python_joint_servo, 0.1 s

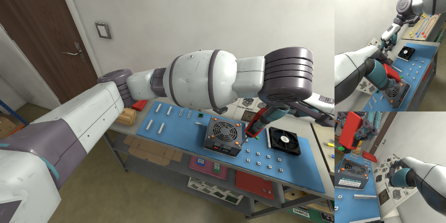R joints 38 65 -25 96 121 -51 -62, 664 -355 1046, 23 41 -88, 44 76 48, 0, tips 44 96 117, 40 136 149, 7 50 80. L joints 83 11 -72 119 44 -96 58, 505 -216 1132, 2 3 -100, -81 58 1, 36, tips 21 -28 153, 30 -84 154, 6 -85 155. Torso joints 541. Base. Head 14 48. Camera 138 20 1518, 65 16 -75, 25 -97 0
right.servo_j([0.661, 1.129, -0.444, 1.679, 2.119, -0.898, -1.086])
right.gripper.move(0.000)
right.move_thumb(0.044, 0.096, 0.117)
right.move_index(0.040, 0.136, 0.149)
right.move_middle(0.007, 0.050, 0.080)
left.servo_j([1.442, 0.198, -1.250, 2.084, 0.773, -1.673, 1.009])
left.gripper.move(0.036)
left.move_thumb(0.021, -0.028, 0.153)
left.move_index(0.030, -0.084, 0.154)
left.move_middle(0.006, -0.085, 0.155)
torso.move(0.541)
base.move(0.000, 0.000, 0.000)
head.move(0.250, 0.843)

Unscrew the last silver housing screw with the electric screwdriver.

right.servo_j([0.664, 1.128, -0.444, 1.676, 2.118, -0.900, -1.085])
right.move_index(0.040, 0.136, 0.150)
left.servo_j([1.437, 0.201, -1.257, 2.082, 0.766, -1.668, 1.008])
left.gripper.move(0.021)
left.move_thumb(0.023, -0.057, 0.145)
left.move_index(0.029, -0.067, 0.149)
left.move_middle(0.006, -0.074, 0.151)
